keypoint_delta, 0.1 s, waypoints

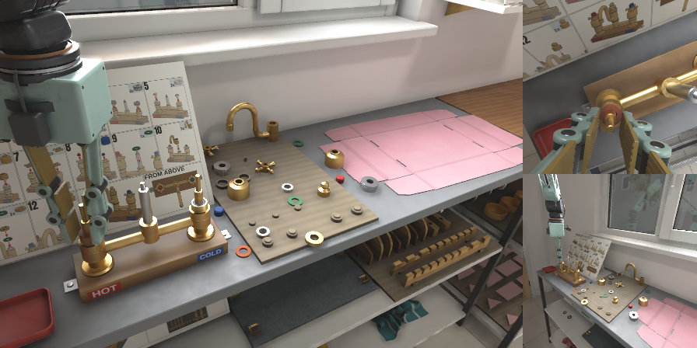R -245 398 433, 0 100 0, 100 0 -2, 28. Camera 1303, 3 56 83, 100 -5 0

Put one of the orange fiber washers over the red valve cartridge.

R500500500490500500510500500
